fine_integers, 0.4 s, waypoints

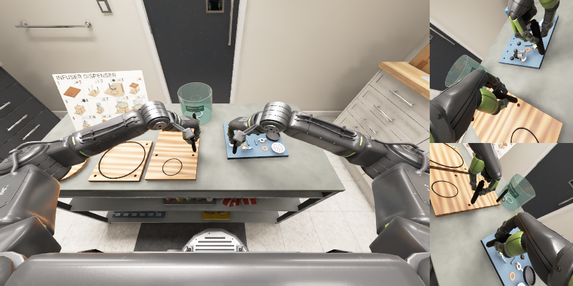R 458 -82 158, 0 0 -100, 82 58 0, 8, tips 15 33 124, 24 54 125, 6 59 125, -10 43 56, -22 41 51. L 483 93 139, 0 1 -100, -82 57 1, 10, tips 15 -33 124, 24 -57 125, 6 -59 125, -10 -42 56, -22 -41 51. Base. Head 0 52. Camera 100 -1 602, 62 0 -78, 0 -100 0
45753,-8237,15759,-14434,-27885,-64,841,1498,3307,12414,2389,5355,12487,592,5940,12492,-1030,4266,5621,-2177,4143,5115,48320,9282,13933,14509,-27860,-120,954,1545,-3325,12404,2412,-5668,12540,605,-5890,12497,-1002,-4226,5618,-2174,-4149,5111,0,0,0,5,8995

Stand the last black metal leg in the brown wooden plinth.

45689,-7966,15826,-14435,-27893,-57,0,1488,4302,12117,2236,5017,12368,574,5236,12190,-1068,4222,5573,-2134,4141,5115,48267,9542,13959,14508,-27863,-108,0,1691,-4327,12121,2271,-5147,12356,592,-5461,12307,-1014,-4248,5596,-2124,-4117,5141,-291,10546,24,3,8980
